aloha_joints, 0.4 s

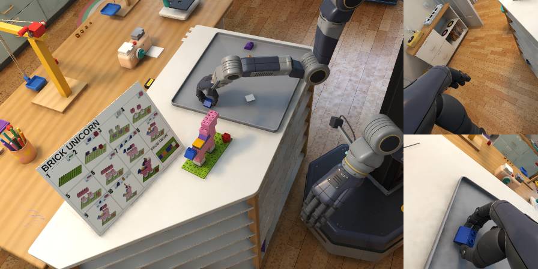R joints 16 19 4 84 -27 -76 44, 490 -426 21, -1 0 -100, 43 -90 0, 26, tips 15 27 124, 24 69 125, 6 69 125, -10 40 61, -21 39 55. L joints 46 52 -52 108 35 -98 26, 516 231 235, 0 0 -100, -100 0 0, 96, tips 15 12 123, 21 -106 124, 4 -106 125, -13 -107 122, -28 -104 102. Torso joints 573. Base. Camera 909 553 1139, -22 -59 -78, -86 49 -14
[0.801, 0.912, -0.906, 1.877, 0.604, -1.714, 0.455, 1.00, 0.015, 0.012, 0.123, 0.021, -0.106, 0.124, 0.004, -0.106, 0.125, -0.013, -0.107, 0.122, -0.028, -0.104, 0.102, 0.282, 0.331, 0.068, 1.465, -0.472, -1.329, 0.776, 0.27, 0.015, 0.027, 0.124, 0.024, 0.069, 0.125, 0.006, 0.069, 0.125, -0.010, 0.040, 0.061, -0.021, 0.039, 0.055, 0.573, 0.000, 0.000, 0.000]

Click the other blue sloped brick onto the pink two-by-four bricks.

[0.801, 0.912, -0.906, 1.877, 0.604, -1.714, 0.455, 1.00, 0.015, 0.012, 0.123, 0.021, -0.106, 0.124, 0.004, -0.106, 0.125, -0.013, -0.107, 0.122, -0.028, -0.104, 0.102, 0.282, 0.348, 0.069, 1.501, -0.468, -1.375, 0.751, 0.12, 0.017, 0.045, 0.119, 0.023, 0.058, 0.123, 0.006, 0.060, 0.122, -0.010, 0.040, 0.058, -0.021, 0.040, 0.052, 0.573, 0.000, 0.000, 0.000]
